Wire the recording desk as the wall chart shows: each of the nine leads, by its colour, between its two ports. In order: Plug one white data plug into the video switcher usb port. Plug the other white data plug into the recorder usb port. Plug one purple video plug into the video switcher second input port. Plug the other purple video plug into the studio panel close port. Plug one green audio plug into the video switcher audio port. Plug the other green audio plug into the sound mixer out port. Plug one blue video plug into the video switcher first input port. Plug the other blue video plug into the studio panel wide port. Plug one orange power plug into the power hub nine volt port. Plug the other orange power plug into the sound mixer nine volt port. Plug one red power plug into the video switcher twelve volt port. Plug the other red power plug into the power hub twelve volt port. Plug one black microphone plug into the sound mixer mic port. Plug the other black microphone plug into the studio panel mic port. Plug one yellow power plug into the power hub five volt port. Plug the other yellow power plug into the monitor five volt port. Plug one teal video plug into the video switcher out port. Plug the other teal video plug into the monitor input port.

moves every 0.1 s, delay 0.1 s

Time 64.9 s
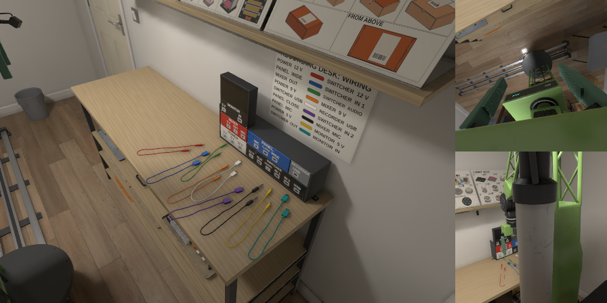C540 R328596460500600500554500416104e266444421

hold
B500497500
B500491498
B500482496
B500472495
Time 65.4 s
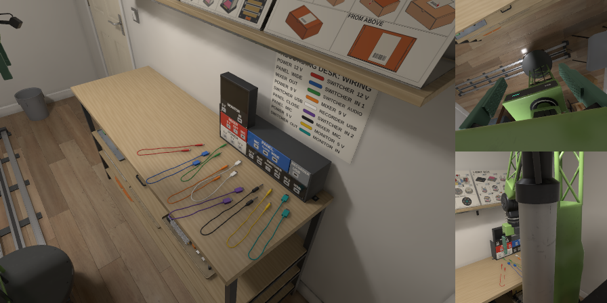C540 R331596456500600499554500416104e269444418

B500463494
B500456492
B500450491
B501445490
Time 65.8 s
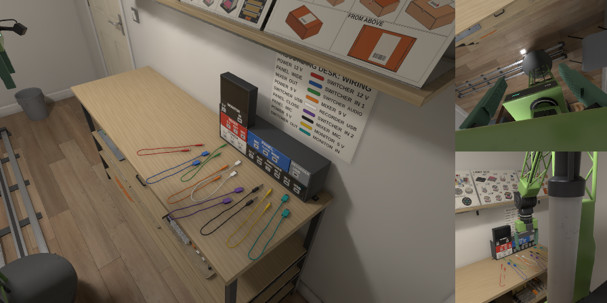C540 R344596440500600500552500414104e281444403

B502441489
B502439488
B502437488
B503437489
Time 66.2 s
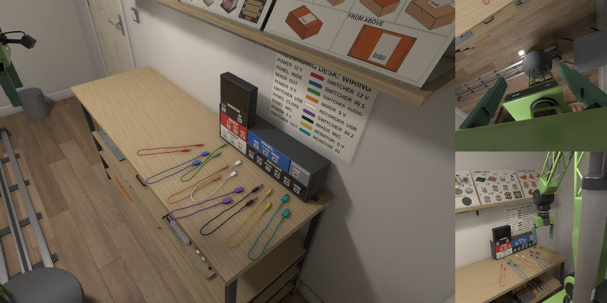C540 R361596419500600500549500413104e294444387

B504439489
B504442489
B504445490
B504450491
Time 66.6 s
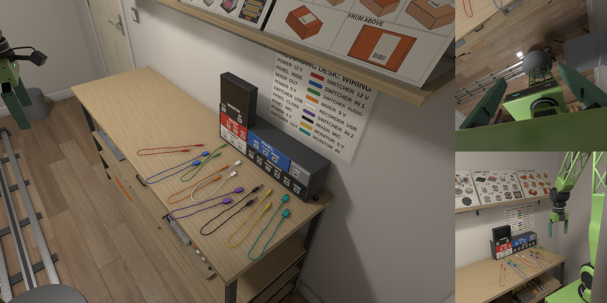C540 R382596392499600500546500411104e316444360

B505457492
B504465493
B502473495
B502481497
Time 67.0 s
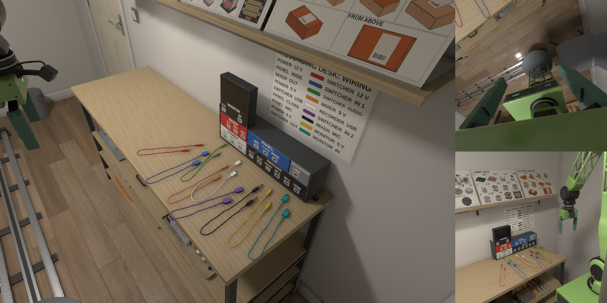C540 R393596377499600500544500410104e327444346

B501491498
hold
hold
hold
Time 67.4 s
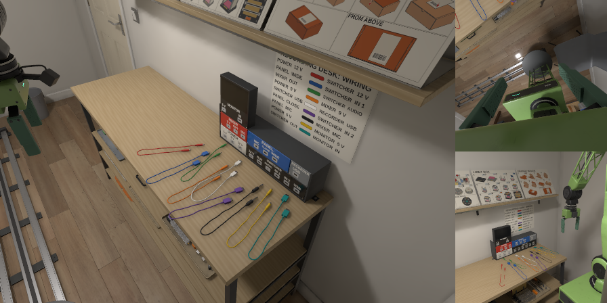C540 R395596375500600500543500410104e328444345

hold
hold
hold
hold
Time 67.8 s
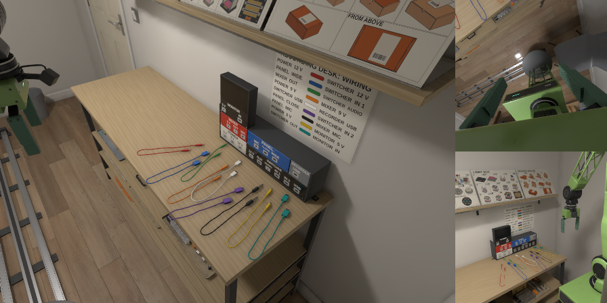C540 R395596375500600500543500410104e328444345

R500498500
R500494500e500494500
R500488500e501486501
R500482500e501481500
R500476500e497479499
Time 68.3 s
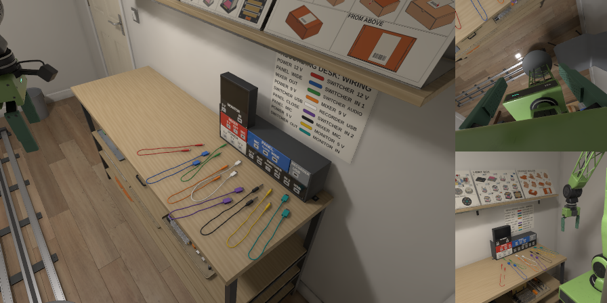C540 R395592375500600500543500410104e328438344

R500473500e494479497
R500478500e498480499
R500481500e500480500
R500482500e502480501
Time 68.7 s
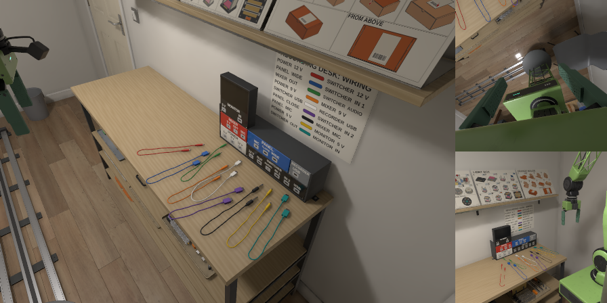C540 R395581375500600500543500410104e327429344

R499480500e500480500
R500480500e499480500
R500480500e500480500
R500480500e501480500
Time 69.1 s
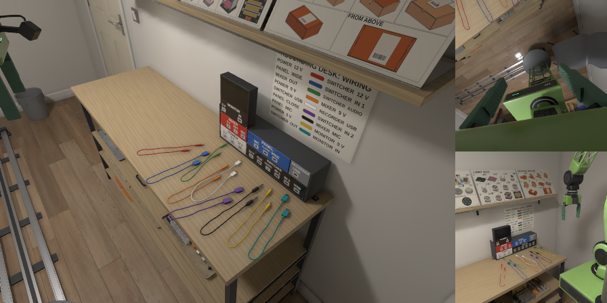C540 R395572375500600500543500410104e327420344

R500481500e502480501
R500481500e502480501
R500482500e502480501
R500485500e505480502
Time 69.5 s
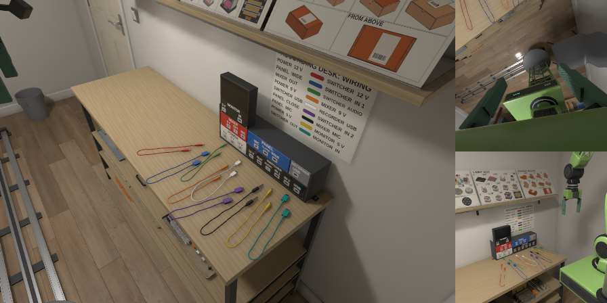C540 R395563375500600500543500410104e327411344

R500492500e506487502
hold
R500499500
hold
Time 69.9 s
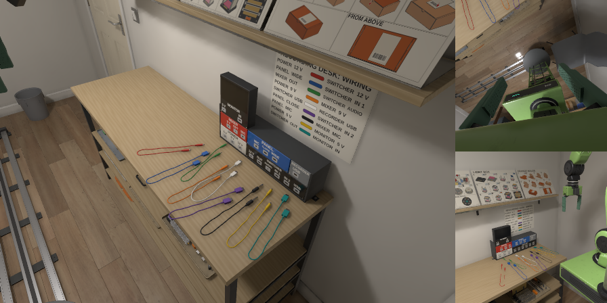C540 R395561375499600500543500410104e329408345

hold
hold
R512504506501500499500
R523508513501499497500
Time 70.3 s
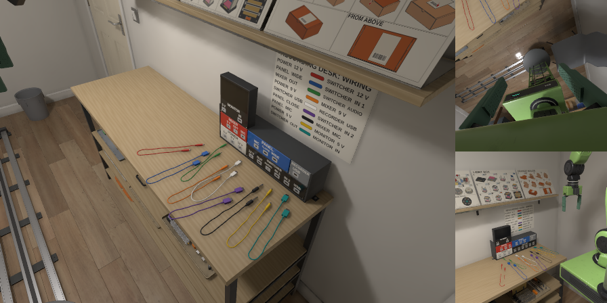C540 R395561376500600500543500410104e331408345

R534513519501499497500
R537515521502499496500
R540517522502499495500
R541520524502499495500
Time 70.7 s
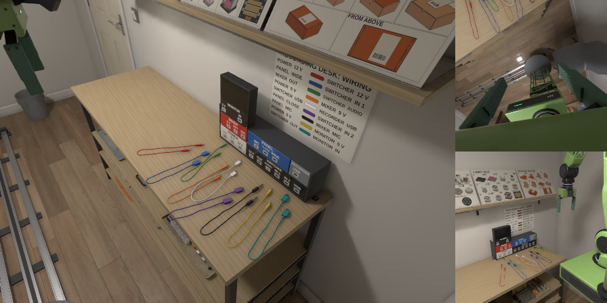C540 R410567384505600502545500411104e348411354

R541521525502499496500
R539521523503499496500
R538522523503499495500
R538524524502499495460
